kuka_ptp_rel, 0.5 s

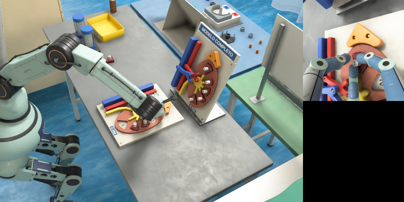R joints 33 38 73 51 77 58, 556 -158 52, 25 65 -72, -26 -67 -69, 13, tips 0 -15 147, 13 7 146, -12 7 146. Torso joints 135. Base. Camera 344 -1094 1104, 14 67 -73, 98 -20 0

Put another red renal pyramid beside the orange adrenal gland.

PTP_REL {A1 -0.01, A2 0.08, A3 -0.03, A4 0.01, A5 -0.04, A6 -0.03}
GRIP(17.3)
SET_thumb({thumb_x 0.0, thumb_y -4.1, thumb_z 0.0})
SET_index({index_x 4.9, index_y 2.4, index_z 1.3})
SET_middle({middle_x -6.1, middle_y 3.8, middle_z 0.7})
